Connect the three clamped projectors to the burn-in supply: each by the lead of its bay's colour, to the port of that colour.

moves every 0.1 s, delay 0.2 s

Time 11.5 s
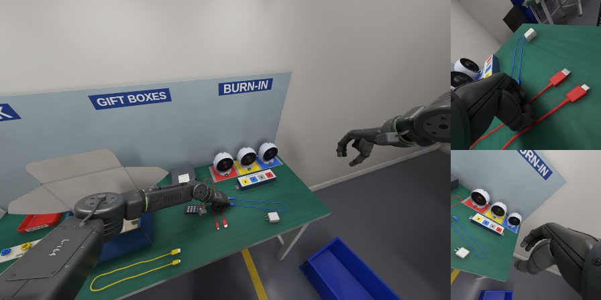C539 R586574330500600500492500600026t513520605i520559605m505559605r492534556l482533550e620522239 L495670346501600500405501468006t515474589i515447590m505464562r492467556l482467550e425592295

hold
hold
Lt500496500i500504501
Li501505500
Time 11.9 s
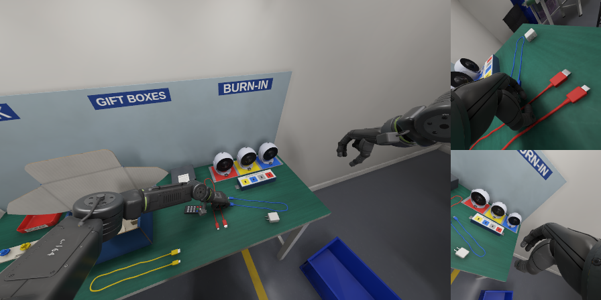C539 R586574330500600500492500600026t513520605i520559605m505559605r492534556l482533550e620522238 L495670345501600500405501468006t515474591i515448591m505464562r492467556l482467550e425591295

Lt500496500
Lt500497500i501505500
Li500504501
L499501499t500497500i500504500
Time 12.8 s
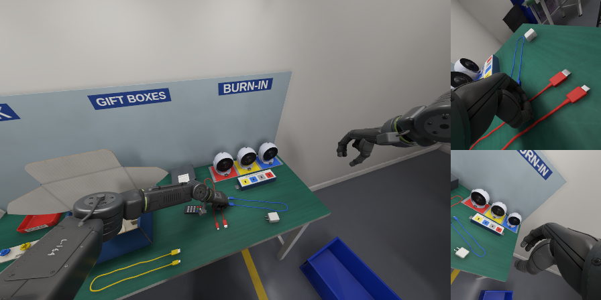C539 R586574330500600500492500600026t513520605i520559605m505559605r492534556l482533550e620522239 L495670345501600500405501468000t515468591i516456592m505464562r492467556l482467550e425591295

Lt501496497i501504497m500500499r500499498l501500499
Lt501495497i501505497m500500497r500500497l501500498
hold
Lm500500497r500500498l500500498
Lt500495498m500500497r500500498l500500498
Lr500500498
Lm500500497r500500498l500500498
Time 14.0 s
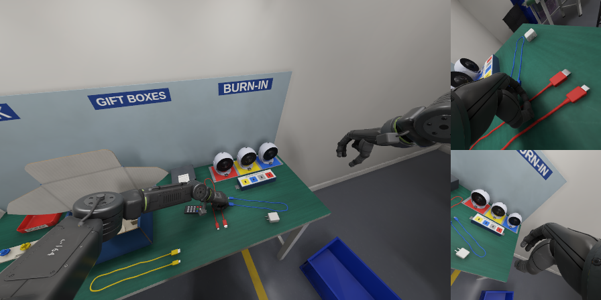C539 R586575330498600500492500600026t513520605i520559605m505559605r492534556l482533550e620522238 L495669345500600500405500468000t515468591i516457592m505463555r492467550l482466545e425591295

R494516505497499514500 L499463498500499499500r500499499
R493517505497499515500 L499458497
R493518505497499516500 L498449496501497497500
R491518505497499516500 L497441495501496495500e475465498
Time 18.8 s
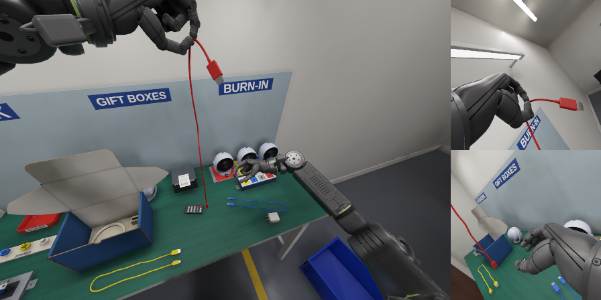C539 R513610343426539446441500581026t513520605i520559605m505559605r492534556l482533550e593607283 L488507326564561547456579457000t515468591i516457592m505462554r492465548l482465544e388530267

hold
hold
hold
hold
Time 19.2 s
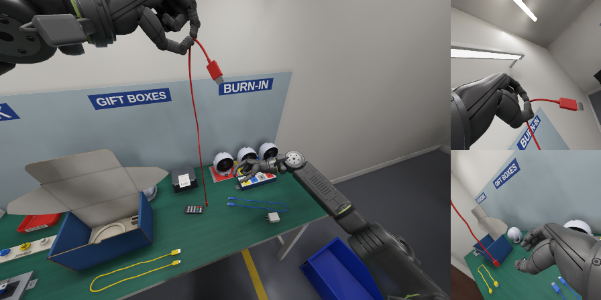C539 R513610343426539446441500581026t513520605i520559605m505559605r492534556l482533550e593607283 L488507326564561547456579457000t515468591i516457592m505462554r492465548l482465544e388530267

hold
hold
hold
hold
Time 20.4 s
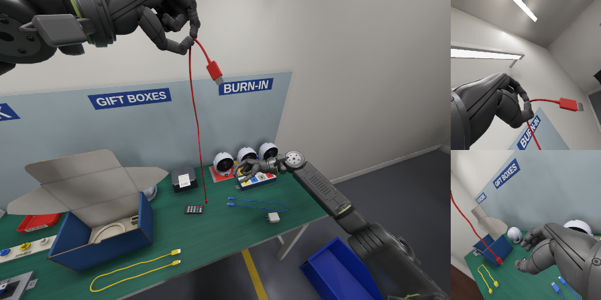C539 R513610343426539446441500581026t513520605i520559605m505559605r492534556l482533550e593607283 L488507326564561547456579457000t515468591i516457592m505462554r492465548l482465544e388530267

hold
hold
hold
R497501498500499500500 L500492488500504500500
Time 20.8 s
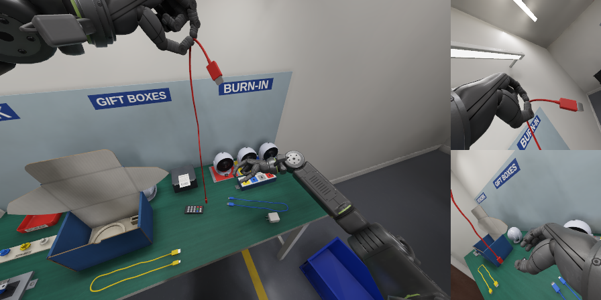C539 R513610343426539446441500581026t513520605i520559605m505559605r492534556l482533550e593607283 L488507326564561547456579457000t515468591i516457592m505462554r492465548l482465544e388530267

R494504498500498500500 L501485476500508500500
R490506497500497500500 L501476463500513500500
R487508496500497501500 L501471455500517500500
R484510495500496501500 L501470454500520500500
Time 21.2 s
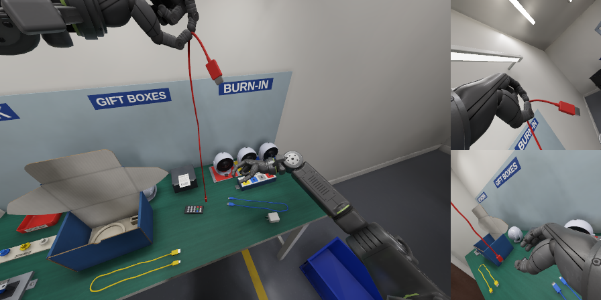C539 R511611343427539445440500580026t513520605i520559605m505559605r492534556l482533550e593607283 L489504321566561543453579459000t515468591i516457592m505462554r492465548l482465544e388530266

R482513495500495501500 L502472457500522500500
R481514495500495500500 L501479468500523500500
R480514495500495500500 L501486478500523499500
R479514494499495500500 L499495491500523499500
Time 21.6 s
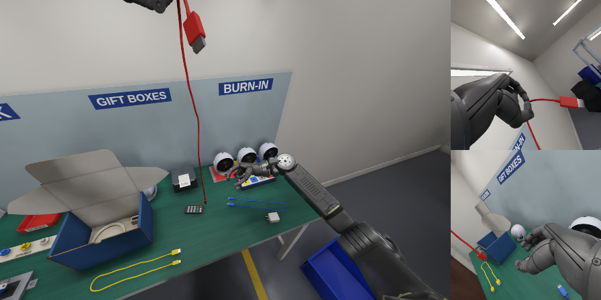C539 R506615342429538441436500577026t513520605i520559605m505559605r492534556l482533550e589609285 L489495307574562527445578471000t515468591i516457592m505462554r492465548l482465544e388531268

R479514494499495501500 L498503503500523499500
R480514494500495501500 L497512516500523499500e520529534
R482513495500495500500 L497519527500523500500e527534538
R484511495500496500500 L497526538500522500500e535535540
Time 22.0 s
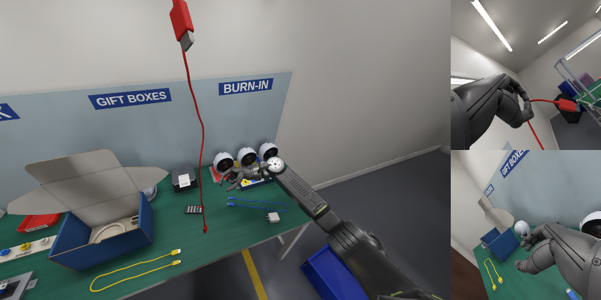C539 R499620340433537436431500573026t513520605i520559605m505559605r492534556l482533550e583611286 L489493304579561507440579486000t515468591i516457592m505462554r492465548l482465544e392537277

R486509496500496500500 L497531544500521500500
R490507497 L497530541500518500500
R492505497500498500500 L498524532500514500500
L499515519
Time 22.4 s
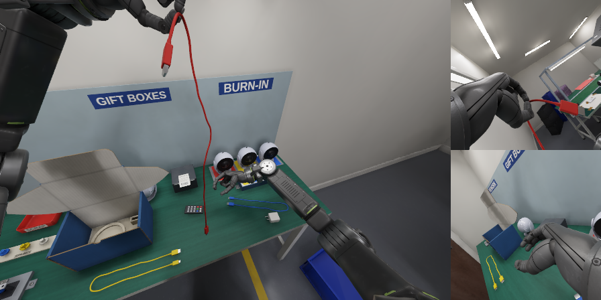C539 R494623338436537433428500569026t513520605i520559605m505559605r492534556l482533550e578612288 L488502316578561486439579502000t515468591i516457592m505462554r492465548l482465544e403548289

hold
hold
hold
hold
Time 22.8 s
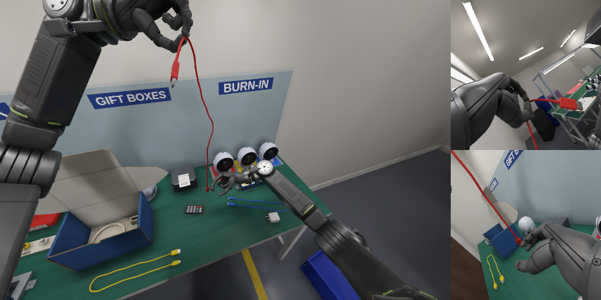C540 R492624338437537432427500568026t513520605i520559605m505559605r492534556l482533550e576613288 L487507322576561479439579508000t515468591i516457592m505462554r492465548l482465544e409552294

hold
hold
hold
L501499498
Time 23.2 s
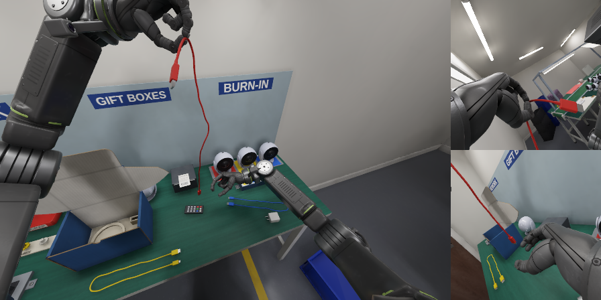C539 R492624338437537432427500568026t513520605i520559605m505559605r492534556l482533550e576613288 L487507323576561479439579507000t515468591i516457592m505462554r492465548l482465544e410552295

hold
hold
hold
hold
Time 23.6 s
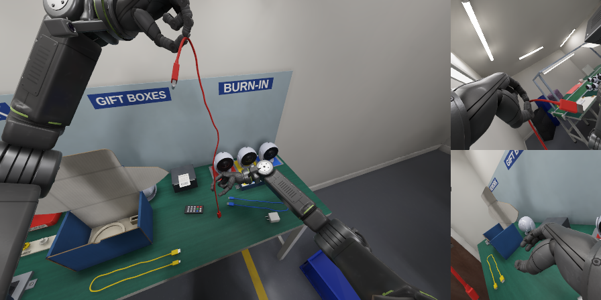C539 R492624338437537432427500568026t513520605i520559605m505559605r492534556l482533550e576613288 L487507323576561479439579507000t515468591i516457592m505462554r492465548l482465544e410552295

hold
hold
hold
hold
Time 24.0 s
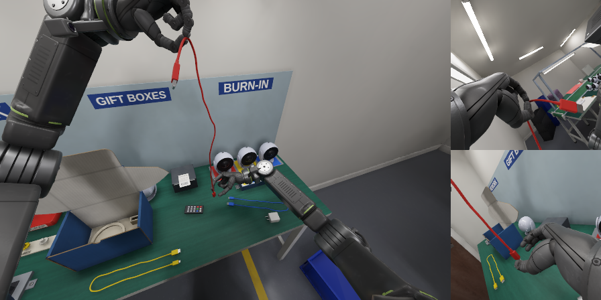C539 R492624338437537432427500568026t513520605i520559605m505559605r492534556l482533550e576613288 L487507323576561479439579507000t515468591i516457592m505462554r492465548l482465544e410552295

hold
hold
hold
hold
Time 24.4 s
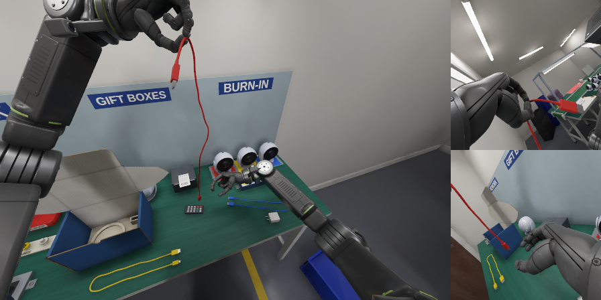C539 R492624338437537432427500568026t513520605i520559605m505559605r492534556l482533550e576613288 L487507323576561479439579507000t515468591i516457592m505462554r492465548l482465544e410552295

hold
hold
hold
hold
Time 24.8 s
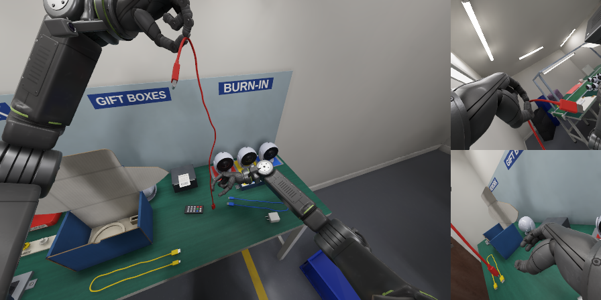C539 R492624338437537432427500568026t513520605i520559605m505559605r492534556l482533550e576613288 L487507323576561479439579507000t515468591i516457592m505462554r492465548l482465544e410552295

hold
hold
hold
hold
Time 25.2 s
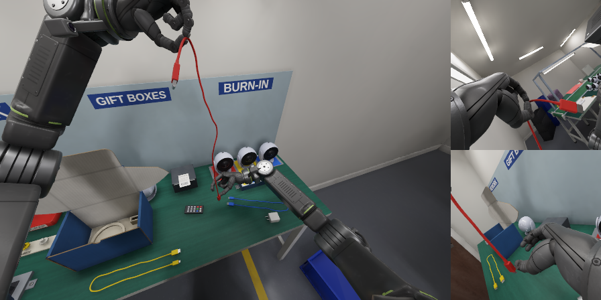C539 R492624338437537432427500568026t513520605i520559605m505559605r492534556l482533550e576613288 L487507323576561479439579507000t515468591i516457592m505462554r492465548l482465544e410552295

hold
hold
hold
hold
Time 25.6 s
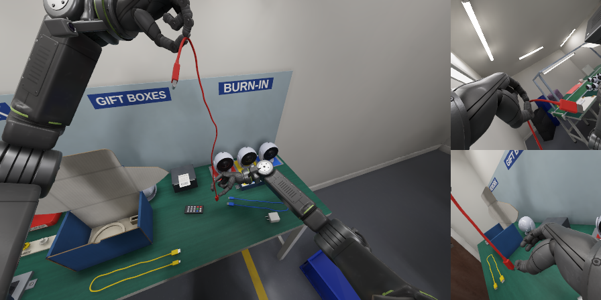C539 R492624338437537432427500568026t513520605i520559605m505559605r492534556l482533550e576613288 L487507323576561479439579507000t515468591i516457592m505462554r492465548l482465544e410552295

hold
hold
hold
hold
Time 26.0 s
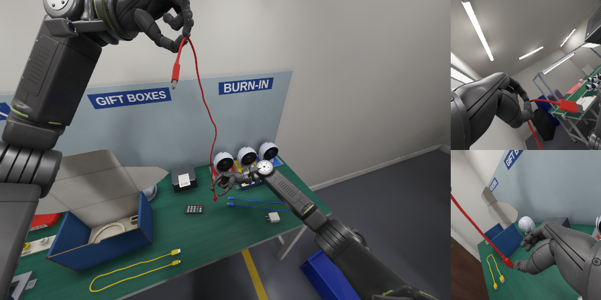C539 R492624338437537432427500568026t513520605i520559605m505559605r492534556l482533550e576613288 L487507323576561479439579507000t515468591i516457592m505462554r492465548l482465544e410552295

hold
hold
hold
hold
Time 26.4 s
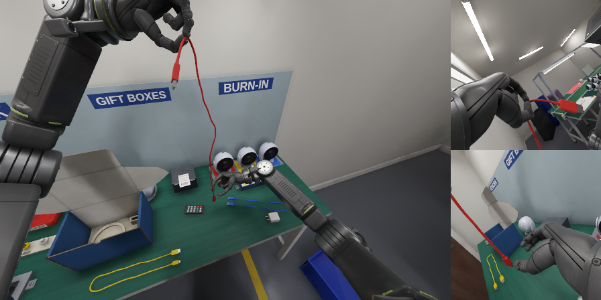C539 R492624338437537432427500568026t513520605i520559605m505559605r492534556l482533550e576613288 L487507323576561479439579507000t515468591i516457592m505462554r492465548l482465544e410552295

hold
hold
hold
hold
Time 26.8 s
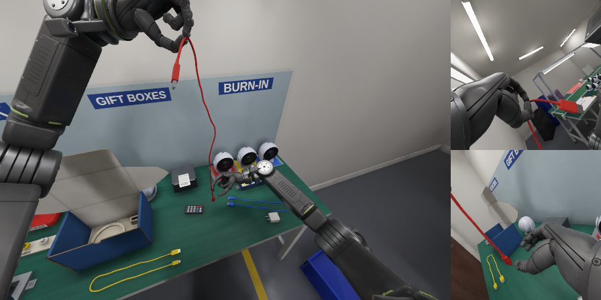C539 R492624338437537432427500568026t513520605i520559605m505559605r492534556l482533550e576613288 L487507323576561479439579507000t515468591i516457592m505462554r492465548l482465544e410552295

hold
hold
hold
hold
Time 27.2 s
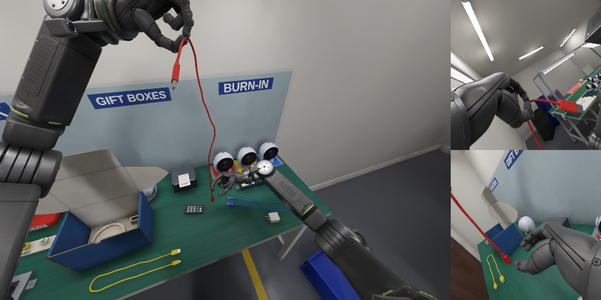C539 R492624338437537432427500568026t513520605i520559605m505559605r492534556l482533550e576613288 L487507323576561479439579507000t515468591i516457592m505462554r492465548l482465544e410552295

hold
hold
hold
R499496491500500499500t500502500i500498500m500498500
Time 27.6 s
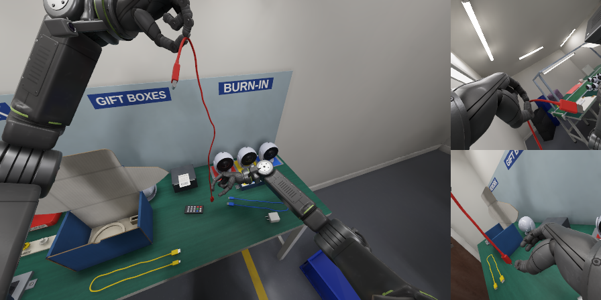C539 R492624338437537432427500568026t513520605i520559605m505559605r492534556l482533550e576613288 L487507323576561479439579507000t515468591i516457592m505462554r492465548l482465544e410552295

R498494484501500497500t500506499m500497499l500500499
R497494481501501496500t501517495i499492498m500492497r500500498l500500498
R495495482t500501500i500499500m500499500r500499500l501500500
R493497485t500496501r500499500
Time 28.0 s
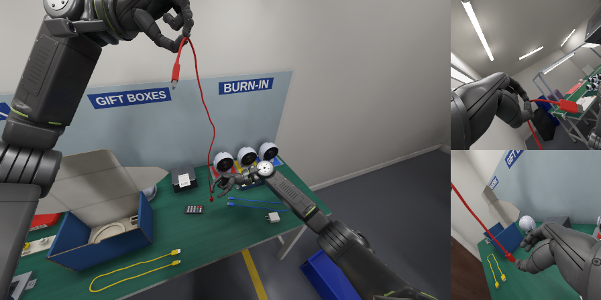C540 R492624335437539432427501568021t513523604i520557605m505557605r492534556l482533550e577613287 L487507323576561479439579507000t515468591i516457592m505462554r492465548l482465544e410552295

R492498487r500500501l500500501
R494499492
R497499495m500501500
hold
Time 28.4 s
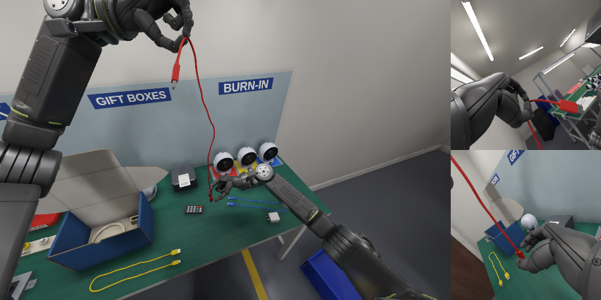C539 R490623330438540433428502569020t513523604i520556605m505556605r492533555l482533550e580614285 L487507323576561479439579507000t515468591i516457592m505462554r492465548l482465544e410552295

hold
R500499499
hold
hold
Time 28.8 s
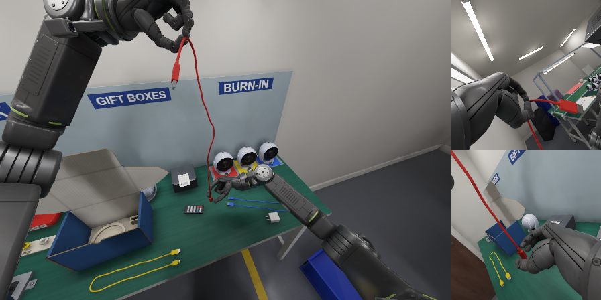C539 R489623330438540433428502569021t513522605i520556605m505557605r492534556l482533550e580614285 L487507323576561479439579507000t515468591i516457592m505462554r492465548l482465544e410552295

Rt500505500i500495500m500495500
hold
Rt500505500i500495500
Rt500505500i500495500m500495500
Rt500505500i500495500m500495500
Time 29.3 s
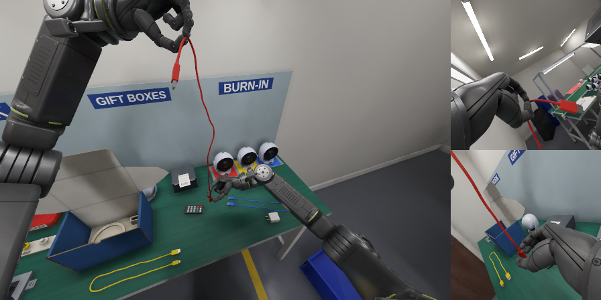C539 R489623330438540433428502569014t513526605i520552605m505553605r492534556l482533550e579614285 L487507323576561479439579507000t515468591i516457592m505462554r492465548l482465544e410552295

Ri500495500m500495500
Rt500505500i500494500m500495500
Rt499500500i500494500m500495500
Rt500503499i500498499m500499499
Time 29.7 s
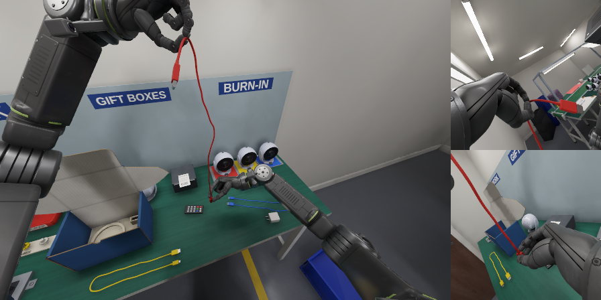C539 R489623330438540433428502569005t513530605i520547606m505548605r492534556l482533550e579614285 L487507323576561479439579507000t515468591i516457592m505462554r492465548l482465544e410552295

Rt501510496i499496497m500497497r500500499l501500499
Rt502518493i498494496m499495496r500500497l501500498
Rt502516494
Rt502511496i498494497m499497499l501500498
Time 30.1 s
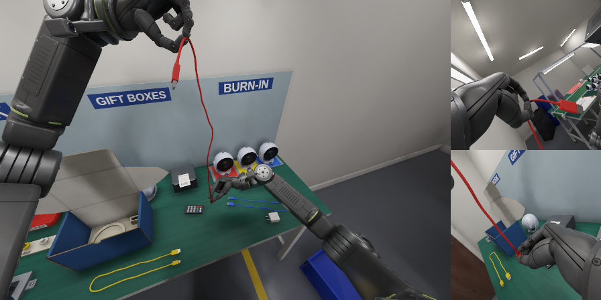C539 R489623330438540433428502569002t512531604i520545606m506546604r492534555l482533550e579614285 L487507323576561479439579507000t515468591i516457592m505462554r492465548l482465544e410552295

Ri498492497m500496499r500500498l500500498
Rr500500498
Rr500500498l500500498
Rt503511497r500500498l500500498
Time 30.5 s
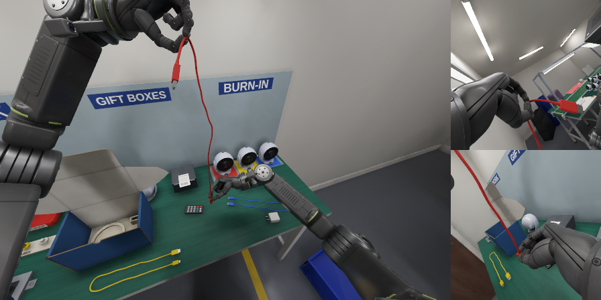C539 R489623330438540433428502569000t512533604i520546605m505545605r492534552l483533547e579614285 L487507323576561479439579507000t515468591i516457592m505462554r492465548l482465544e410552295

Ri498491497r500500498
Rt503511496m500495498r500500498l500501498
Rr500501498
hold
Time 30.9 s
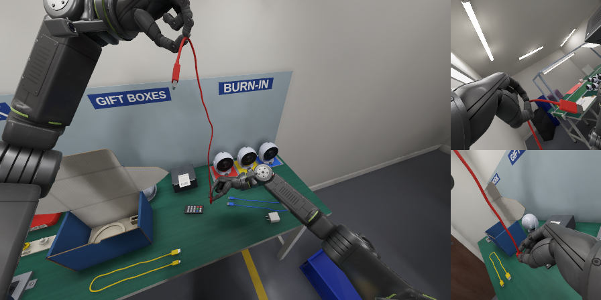C539 R489623330438540433428502569000t512533604i520546606m505545605r492533550l482533545e579614285 L487507323576561479439579507000t515468591i516457592m505462554r492465548l482465544e410552295

hold
hold
Rr499501499l500501499 B503494504
B508483511
B514471520
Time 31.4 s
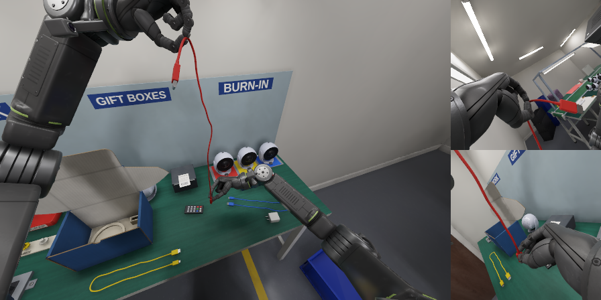C539 R489623330438540433428502569000t513533604i520546606m506545605r492534548l482534544e579614285 L487507323576561479439579507000t515468591i516457592m505462554r492465548l482465544e410552295

B519461527
B523453533
B526447537
B527445538
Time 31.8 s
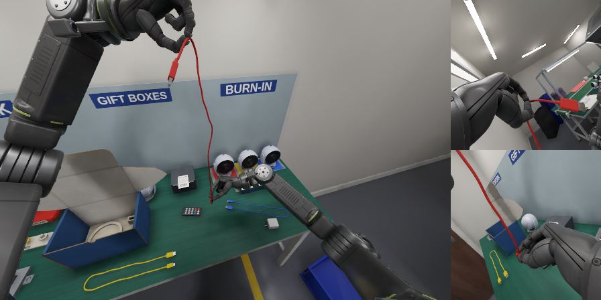C539 R490623330438540433428502569000t513533604i520546606m506545605r491535547l482535543e581614286 L488507323576561479439579508000t515468591i516457592m505462554r492465548l482465544e412552296

B527447537
B525452534
B521459529
B515468522
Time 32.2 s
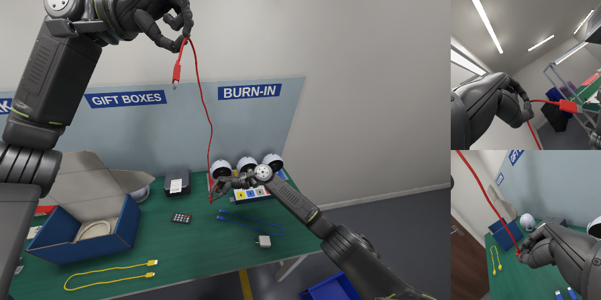C539 R489623330438540433427502569000t513533604i520546606m506545605r491535547l482535543e579614285 L487507323576561479439579507000t515468591i516457592m505462554r492465548l482465544e409552295

Ri497490496m499496498r500501499 B509480514
B504492506
hold
hold
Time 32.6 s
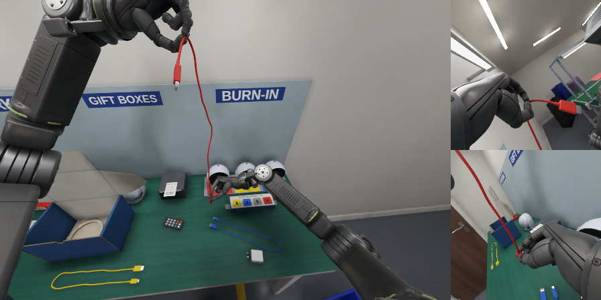C540 R488623329437540433427502569000t513533604i520546606m506545605r491535547l482535543e578614284 L487507322576561479439579507000t515468591i516457592m505462554r492465548l482465544e408552293

Rt503510497i499491496m500498498
hold
hold
hold
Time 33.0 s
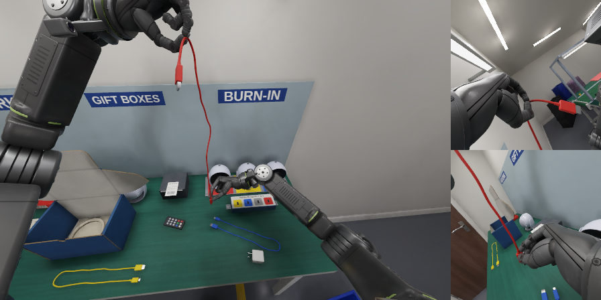C539 R489623330438540433428502569000t512533604i520546606m505545605r491536547l482535543e580614285 L487507323576561479439579508000t515468591i516457592m505462554r492465548l482465544e410552295

hold
hold
hold
hold
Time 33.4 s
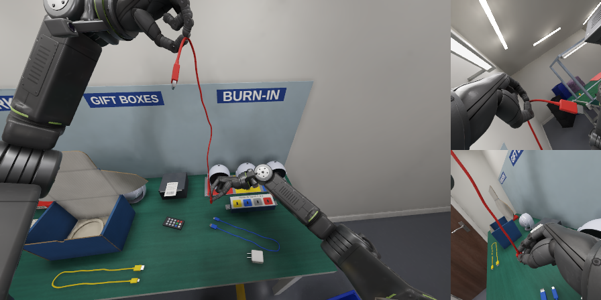C539 R489623330438540433428502569000t512533604i521545605m505545604r491536547l482535543e579614285 L487507323576561479439579507000t515468591i516457592m505462554r492465548l482465544e410552295

R501499500 L500502499
R501499504500502500500 L498511501498496501500
R501498508501504500500 L494523503495492503500
R502497514501506501500 L490537505492487505500
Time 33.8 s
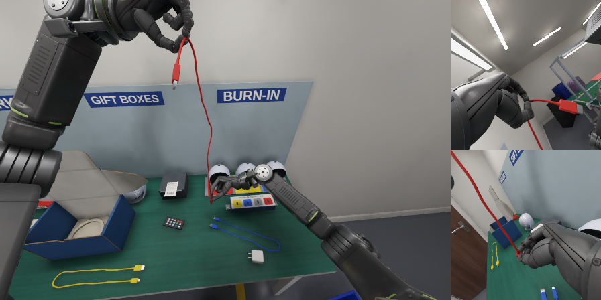C539 R489623330438540433428502569000t512533604i521545605m505545604r491536547l482535543e579614285 L487507323576561479439579507000t515468591i516457592m505462554r492465548l482465544e410552295

R502496519502508501500 L487547507490483506500
R503495524502510501500 L486553508489481507500e465520473
R503495526502511501500t504510496m500497499 L486555509489481507500e466518470
R504495528502511501500 L486555509489481507500e468513469
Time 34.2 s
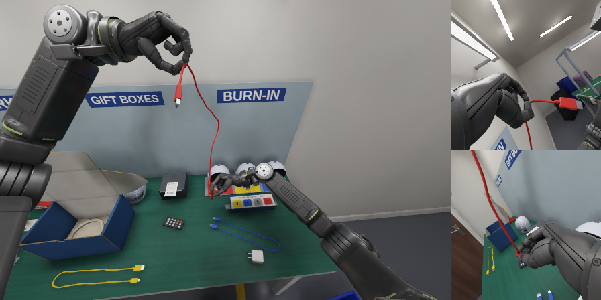C539 R489622334433540437432501573000t512533604i521545605m505545604r491536547l482535543e579613285 L484518325576563484435576493000t515468591i516457592m505462554r492465548l482465544e402558290

R504495528502512501500 L486555509489481507500
R505495528502512501500 L486555509488481507500
R504495529502512501500 L486554509488481507500
R504495529503512501500 L487555509488481508500
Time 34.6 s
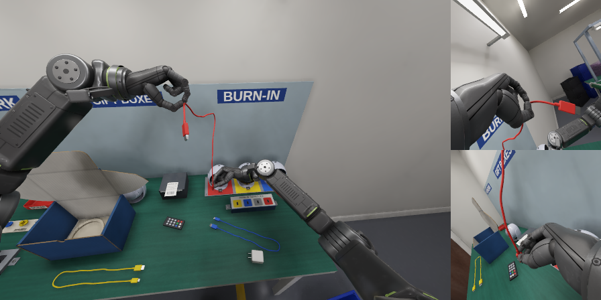C539 R490620344426540447441499581000t513533604i521545605m505545605r491536547l482535543e578613287 L479537329574567493434568468000t515468591i516457592m505462554r492465548l482465544e391564279

R504495528503512501500t505511496i497491496 L487554509489481508500
R504495528502512502500t505513496i497490496m500496499 L487555509489481508500
R504495528502512502500t505513495m500496498 L487554509489480507500e489497482
R504495528502512501500t504512496i497491496 L487554510489480507500e492496486
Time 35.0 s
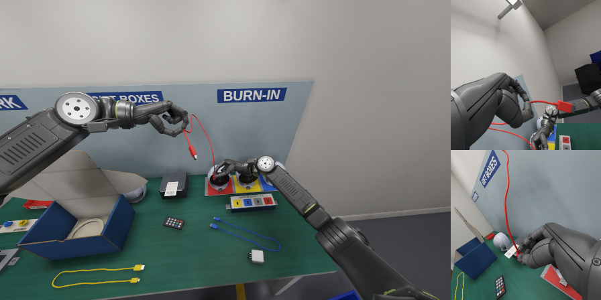C539 R491619355418541459453496588000t513533604i521545605m505545605r491536547l482535543e577612289 L475556333569573499439557445000t515468591i516457592m505462554r492465548l482465544e384566270

R504495528502512501500t504513495i496489495 L486554510489481507500e494498489
R504495528502512501500t504515494m499495497 L486555509489481507500e496501492
R504495528502512501500 L487555509489481508500e498502496
R503496528502512501500m499496498 L487554510489480508500
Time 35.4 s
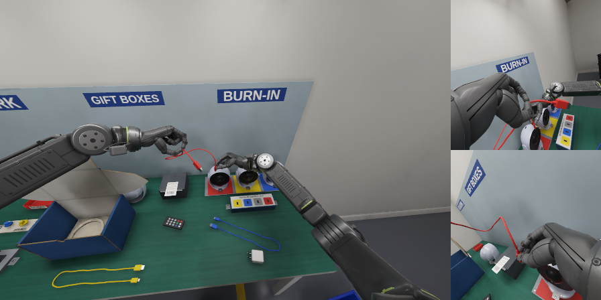C539 R492617366413540471466493594000t513533604i521545605m506545605r491536547l482535543e574611291 L470575337562578504450544425000t515468591i516457592m505462554r492465548l482465544e381566264

R503497527502512501500 L488554510489480508500
R503499524502511501500 L487554510489480507500
R503501521502510501500t500511495i499496498m500493496 L487554510489481507500
R502504517502508501500 L487554511489480507500
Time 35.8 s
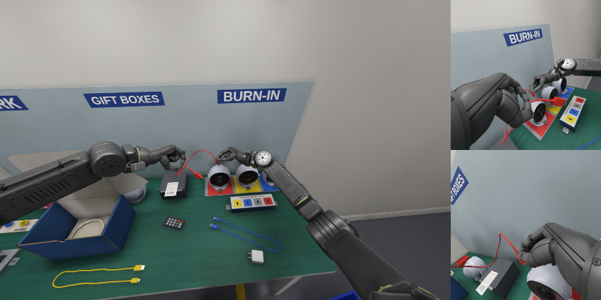C539 R493616376409539484479491597000t515537603i519541604m505546605r491536547l482535543e571609293 L465595340554584506466529410000t515468591i516457592m505462554r492465548l482465544e380567263

R502507514502506501500i499495498m500496498 L487555511488480507500
R502511509501504500500 L487554511489480507500
R501514504 L487553510489481507500e513518514
R501515501 L489545508491484507500
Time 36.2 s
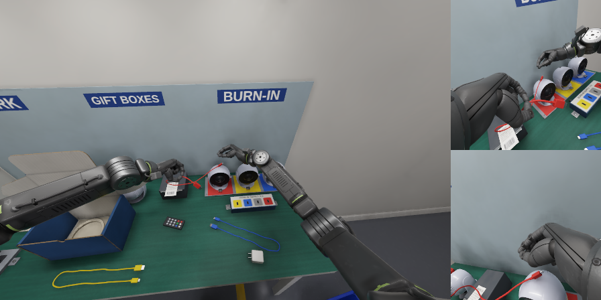C539 R493618383408538494489488599000t513539602i519543604m505542603r491536547l482535543e568609295 L460614344546588506486514402000t515468591i516457592m505462554r492465548l482465544e382573266

R501513499500501500500 L492535506493487506500
R501508498t500501500i499498499m500499500r500501499l500501499 L496522503496492504500
Rt500497501i500499500m500502501r500501500l501500500 L498510501498496502500
Ri501500500r500500502l501499501
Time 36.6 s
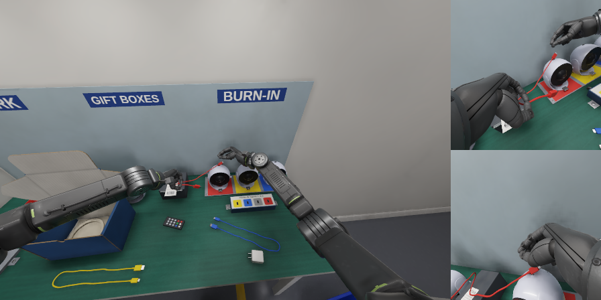C540 R494622385408539496491488599000t513539602i520543605m505542603r491536547l482535543e565610294 L455630348539592504505502400000t515468591i516457592m505462554r492465548l482465544e386579269

R500499499i500499500r500499503l501498503
Rr500499503
Rr500499502
R501499499t500501500m500499500l500500501
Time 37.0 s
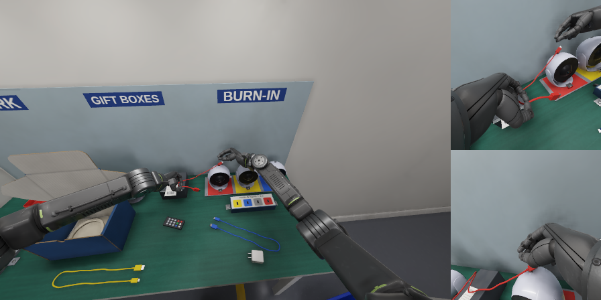C539 R494623385408539497491488599000t513536603i520544605m505544604r491536548l482534544e565610294 L455633348537593503509500400000t515468591i516457592m505462554r492465548l482465544e387580270

hold
Rr500500501
hold
hold
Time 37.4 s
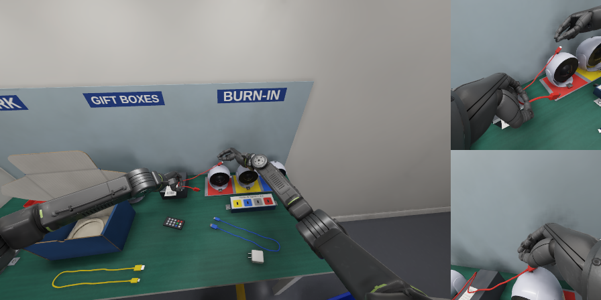C539 R494623385408539496491488599000t513536603i520544605m505544605r492535550l482534546e565610294 L455633348537593503509500400000t515468591i516457592m505462554r492465548l482465544e387580270

R502498495500499500500 L501495499
R504497491t500498500i500501500m500502500l500500501 L501490499
R506496487499498500500t500492501i501507500m500508500r500499502 L501481499
R508495484499497500500t500486501i501513500m500513500r500499504l500500501 L501473499
